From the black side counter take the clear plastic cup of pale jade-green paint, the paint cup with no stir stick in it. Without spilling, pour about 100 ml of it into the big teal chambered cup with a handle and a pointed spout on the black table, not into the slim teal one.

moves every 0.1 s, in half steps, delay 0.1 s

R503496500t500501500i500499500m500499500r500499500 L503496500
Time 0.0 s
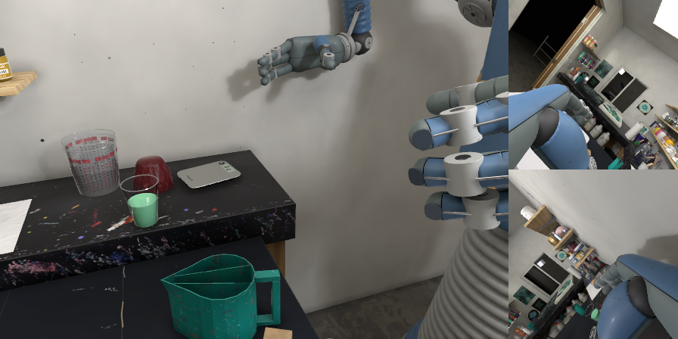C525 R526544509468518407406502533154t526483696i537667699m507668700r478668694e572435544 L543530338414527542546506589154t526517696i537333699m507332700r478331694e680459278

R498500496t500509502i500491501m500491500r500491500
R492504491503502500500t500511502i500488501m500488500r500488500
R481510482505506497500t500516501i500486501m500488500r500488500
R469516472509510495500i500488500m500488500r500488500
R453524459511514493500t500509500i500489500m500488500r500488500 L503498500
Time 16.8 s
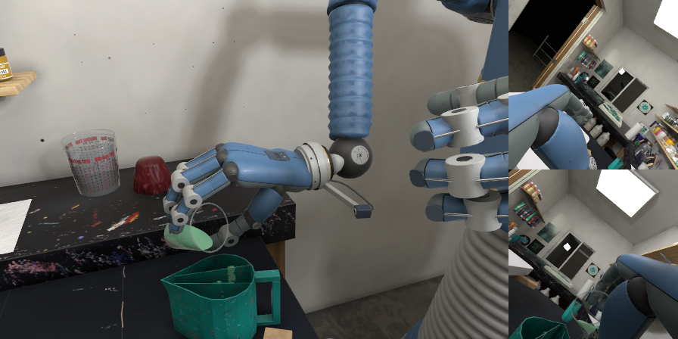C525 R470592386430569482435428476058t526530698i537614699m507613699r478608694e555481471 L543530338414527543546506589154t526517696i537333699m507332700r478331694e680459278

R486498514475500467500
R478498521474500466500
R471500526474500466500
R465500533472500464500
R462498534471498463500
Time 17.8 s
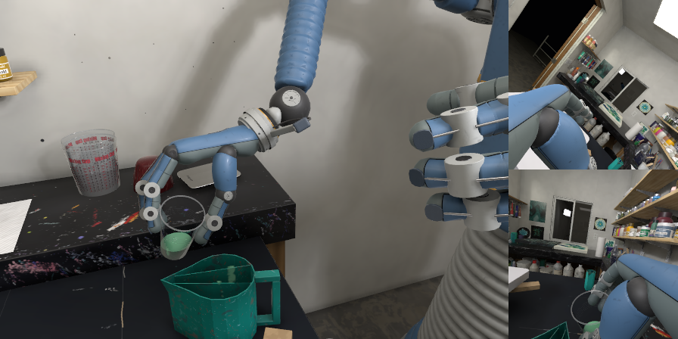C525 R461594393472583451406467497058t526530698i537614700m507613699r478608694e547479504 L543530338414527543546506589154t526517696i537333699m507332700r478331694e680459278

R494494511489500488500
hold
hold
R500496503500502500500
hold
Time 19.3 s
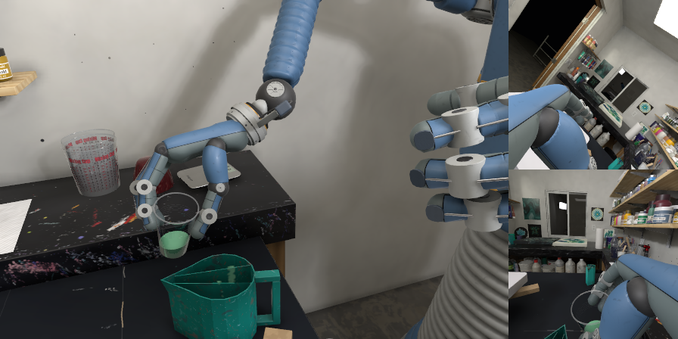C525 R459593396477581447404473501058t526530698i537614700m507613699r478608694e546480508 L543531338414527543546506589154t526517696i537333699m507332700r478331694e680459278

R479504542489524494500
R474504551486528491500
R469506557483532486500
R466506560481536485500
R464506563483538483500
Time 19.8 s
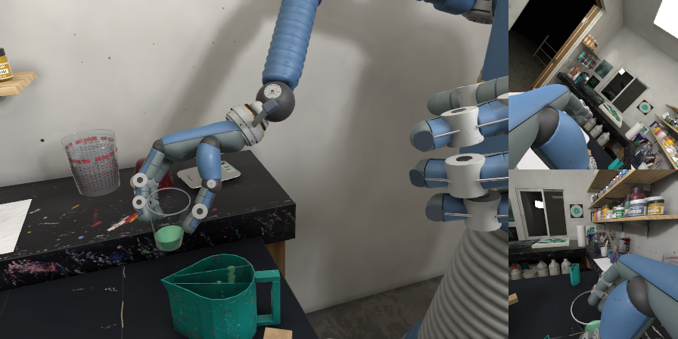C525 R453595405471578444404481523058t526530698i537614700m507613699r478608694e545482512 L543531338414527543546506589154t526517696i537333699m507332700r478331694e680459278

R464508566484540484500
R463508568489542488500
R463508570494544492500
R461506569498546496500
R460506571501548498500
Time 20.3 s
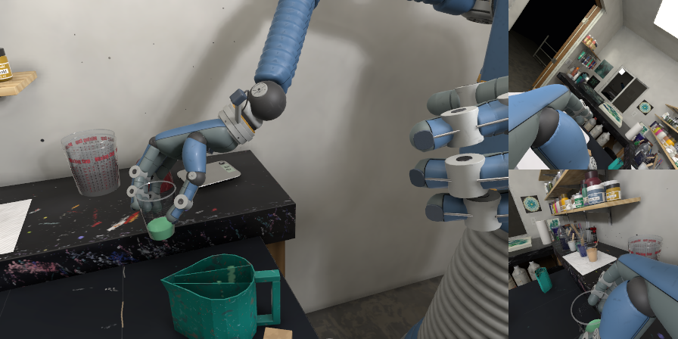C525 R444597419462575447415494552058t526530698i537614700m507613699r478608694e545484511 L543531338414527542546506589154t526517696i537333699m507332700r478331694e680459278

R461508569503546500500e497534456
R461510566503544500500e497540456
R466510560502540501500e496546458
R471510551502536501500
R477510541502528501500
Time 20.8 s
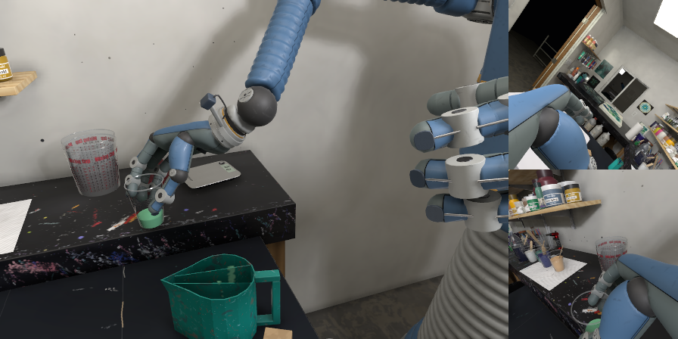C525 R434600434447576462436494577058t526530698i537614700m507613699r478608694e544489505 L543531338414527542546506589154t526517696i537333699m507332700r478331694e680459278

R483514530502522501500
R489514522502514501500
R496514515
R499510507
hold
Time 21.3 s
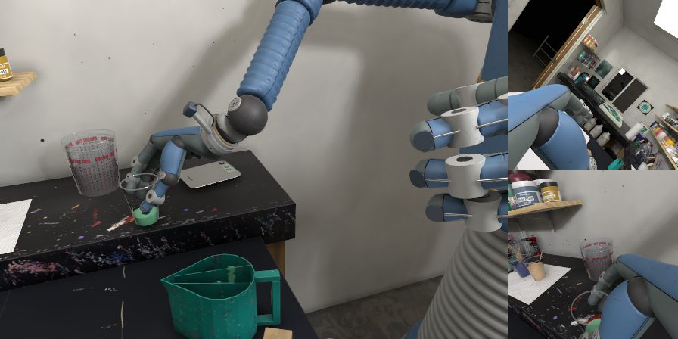C525 R431603439443576470447494584058t526530698i537614700m507613699r478608694e544494501 L543531338414527542546506589154t526517696i537333699m507332700r478331694e680459278

hold
hold
Rt501508500i500495500
Rt500503500i500498500m500499500
Rt500499500i500501500m500501500r500501500
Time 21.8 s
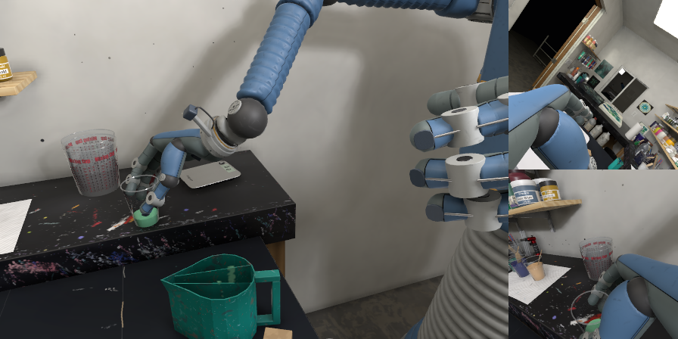C525 R431604439442576470447493584058t526530698i537615700m507613699r478608694e544494501 L543531338414527542546506589154t526517696i537333699m507332700r478331694e680459278

Rt500498500i500502500m500502500r500503500
Rt500497500i500503500m500504500r500504500
Rt500496500i500504500m500504500r500505500
Rt500489500i500513500m500514500r500516500
Rt500484500i500519500m500521500r500518501
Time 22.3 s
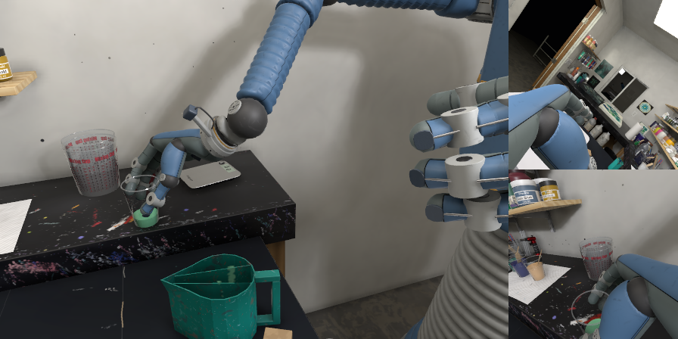C525 R431604439442576470447493584068t526525698i537619700m507618700r478613694e544494501 L543531338414527542546506589154t526517696i537333699m507332700r478331694e680459278

Rt500488500r500518500
Rt500494500r500514500
Rm500502500r500509499
hold
R503496505
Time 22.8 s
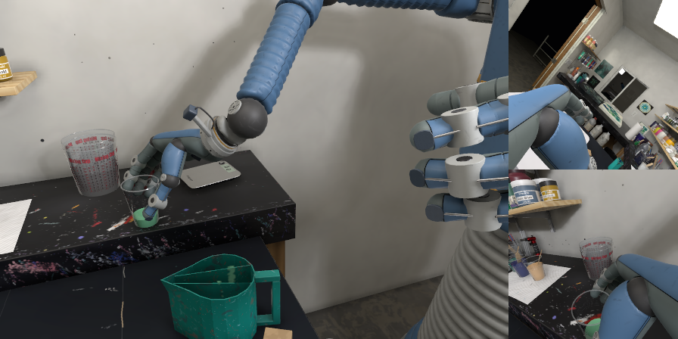C525 R431604439442576470447493584100t526511698i537637700m507638700r478638694e544494501 L543531338414527542546506589154t526517696i537333699m507332700r478331694e680459278

R508492509
R515488513
R528480520497500503500
R538472529
R551466539497502503500
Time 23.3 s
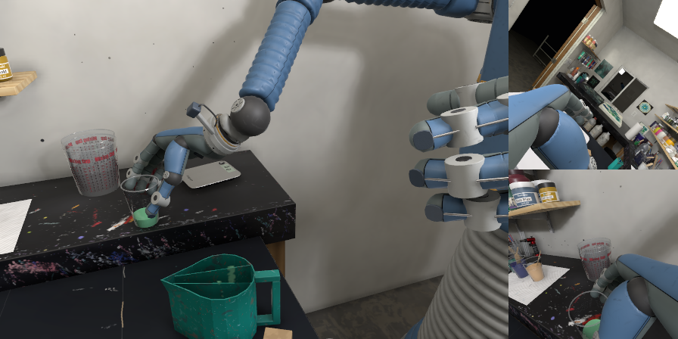C525 R433602441441575469447493585100t526511698i537637700m507638700r478638693e544490505 L543531338414527543546506589154t526517696i537333699m507332700r478331694e680459278

R558462543497502503500
R568460546501504498500
R574460548505506497500
R576462549505506494500
R576468549505504494500t500501500
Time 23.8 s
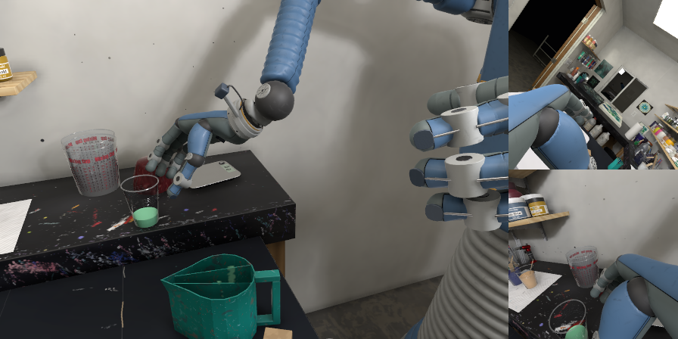C525 R447594450440574471449492586100t526511698i537637700m507638700r478638693e546478514 L543530338414527543546506589154t526517696i537333699m507332700r478331694e680459278

R576474552502500494500e509468549
R575478554500498497500
R570482550497496497500
R561486542
R546490532
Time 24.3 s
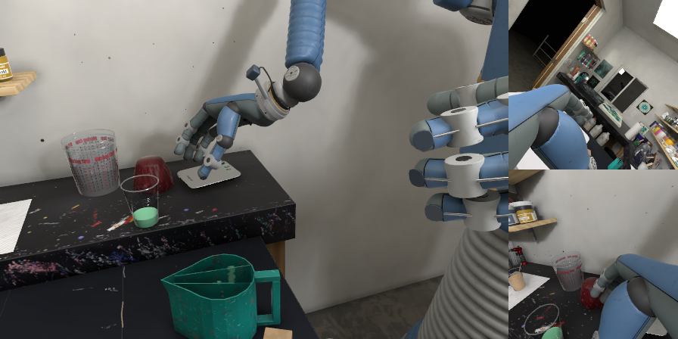C525 R463589461441575471448493585100t526512698i537637700m507638700r478638693e549469527 L543530338414527543546506589154t526517696i537333699m507332700r478331694e680459278

R533494522500498497500
R519496515
hold
hold
hold
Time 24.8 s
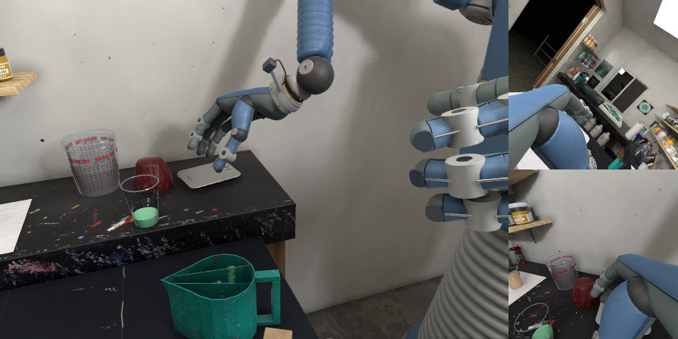C525 R468588464442576470447493585100t526512698i537637700m507638700r478638693e550468530 L543531338414527543546506589154t526517696i537333699m507332700r478331694e680459278

hold
hold
hold
hold
hold
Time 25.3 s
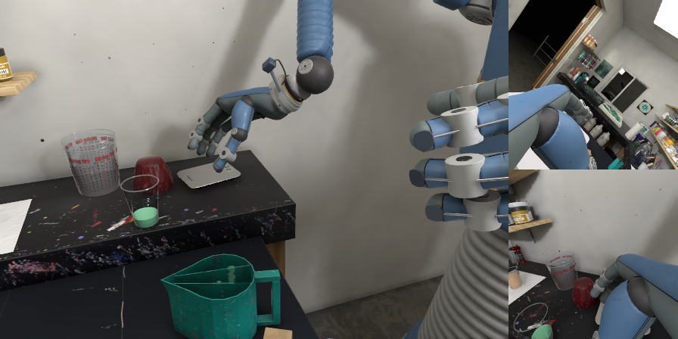C525 R468588464442576470447493585100t526512698i537637700m507638700r478638693e550468530 L543531338414527542546506589154t526517696i537333699m507332700r478331694e680459278

hold
hold
hold
hold
hold
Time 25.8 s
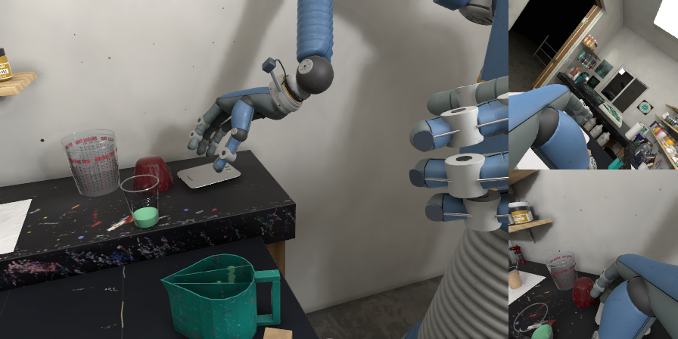C525 R468588464442576470447493585100t526512698i537637700m507638700r478638693e550468530 L543531338414527543546506589154t526517696i537333699m507332700r478331694e680459278

hold
hold
hold
hold
hold
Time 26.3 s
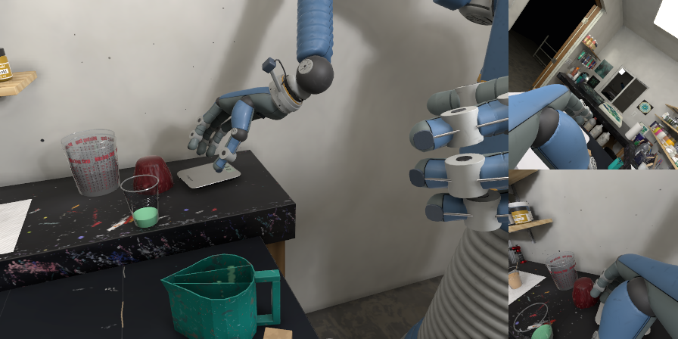C525 R468588464442576470447493585100t526512698i537637700m507638700r478638693e550468530 L543531338414527543546506589154t526517696i537333699m507332700r478331694e680459278

done
